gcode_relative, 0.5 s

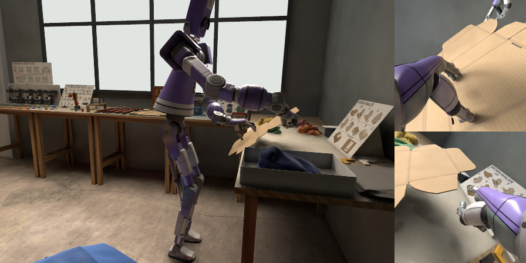R 589 -219 910, 15 20 -97, 58 77 25, 0, tips 32 78 95, 27 144 97, 6 40 64, -10 37 59. L 380 64 832, 62 -3 -78, -78 4 -62, 84, tips 15 2 125, 24 -96 125, 6 -96 125, -10 -40 66. Base. Camera 427 -1576 1165, -22 96 -20, 97 23 2

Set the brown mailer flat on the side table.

T1 G91 G1 X17.2 Y56.4 Z7.1 A0.0 B0.0 C0.3 S0.1
T2 G91 G1 X4.3 Y0.1 Z-4.4 A0.6 B8.6 C0.1 S84.2
